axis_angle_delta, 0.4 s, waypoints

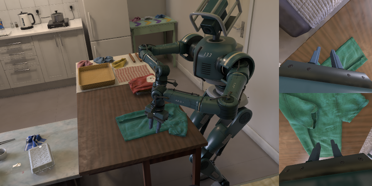R 410 8 910, 20 0 -98, -1 100 0, 34. L 516 200 902, 14 -9 -99, 49 -86 15, 33. Base. Camera 878 1133 1656, -27 -84 -48, -93 35 -9

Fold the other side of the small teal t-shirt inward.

right position: 0.0 -0.1 0.0; rotation: 0.95 -0.28 -0.12 0.1
left position: 0.0 -0.1 0.0; rotation: 0.98 -0.02 -0.21 0.1
base: 0.1 0.6 0.6
